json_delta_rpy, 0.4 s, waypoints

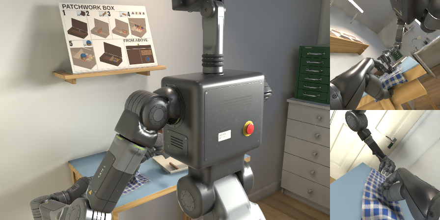R 345 145 16, 0 47 -88, 0 88 47, 0, tips 15 43 123, 24 48 125, 6 49 125, -10 43 56, -22 42 51. L 334 241 8, 8 -82 -56, -6 56 -83, 56, tips 15 -11 124, 24 -81 125, 6 -82 125, -10 -40 66, -22 -39 59. Base. Camera -631 630 604, 79 -56 -26, -59 -81 -2

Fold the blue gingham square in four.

{"right": {"position": {"x": 0.2, "y": -0.3, "z": -0.8}, "thumb": {"thumb_x": 1.3, "thumb_y": 11.8, "thumb_z": -4.5}, "index": {"index_x": -2.6, "index_y": -6.5, "index_z": -2.4}, "middle": {"middle_x": -0.3, "middle_y": -5.9, "middle_z": -3.0}, "ring": {"ring_x": -0.1, "ring_y": 0.2, "ring_z": -0.2}, "little": {"little_x": 0.7, "little_y": -0.1, "little_z": 1.1}}, "left": {"position": {"x": 0.2, "y": 0.6, "z": 14.3}, "rotation": {"roll": 0.2, "pitch": 0.2, "yaw": -0.2}, "grip": 0.57, "thumb": {"thumb_x": 0.2, "thumb_y": -1.3, "thumb_z": 0.0}, "index": {"index_x": 0.0, "index_y": 0.1, "index_z": 0.0}, "middle": {"middle_x": 0.0, "middle_y": -0.5, "middle_z": 0.0}, "ring": {"ring_x": 0.0, "ring_y": -0.7, "ring_z": -0.1}, "little": {"little_x": 0.1, "little_y": -0.1, "little_z": 0.0}}, "base": {"forward": 0.0, "left": 0.1, "turn_left": 0.0}}
